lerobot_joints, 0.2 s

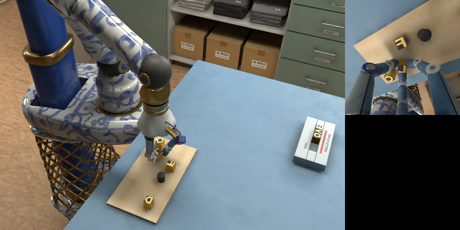R joints -58 -28 -93 118 -31 64 135, 285 -277 891, 0 0 -100, -91 -42 0, 17, tips 0 -18 146, 14 9 146, -14 8 145. Torso joints 401. Base. Camera 504 -903 1604, -20 72 -66, 96 27 0
{"j1.pos": -58.4, "j2.pos": -27.8, "j3.pos": -93.2, "j4.pos": 118.3, "j5.pos": -31.2, "j6.pos": 64.0, "j7.pos": 134.9, "grip.pos": 12, "thumb_x.pos": 0.0, "thumb_y.pos": -17.8, "thumb_z.pos": 146.2, "index_x.pos": 14.0, "index_y.pos": 8.5, "index_z.pos": 145.6, "middle_x.pos": -13.8, "middle_y.pos": 8.0, "middle_z.pos": 145.5, "t1.pos": 400.7, "forward.pos": 0.0, "left.pos": 0.0, "turn_left.pos": 0.0}

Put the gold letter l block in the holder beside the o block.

{"j1.pos": -56.8, "j2.pos": -27.0, "j3.pos": -91.3, "j4.pos": 117.0, "j5.pos": -29.9, "j6.pos": 65.9, "j7.pos": 133.8, "grip.pos": 1, "thumb_x.pos": 0.0, "thumb_y.pos": -9.9, "thumb_z.pos": 142.4, "index_x.pos": 6.7, "index_y.pos": 3.3, "index_z.pos": 141.1, "middle_x.pos": -6.2, "middle_y.pos": 3.1, "middle_z.pos": 141.8, "t1.pos": 400.7, "forward.pos": 0.1, "left.pos": 0.0, "turn_left.pos": 0.0}
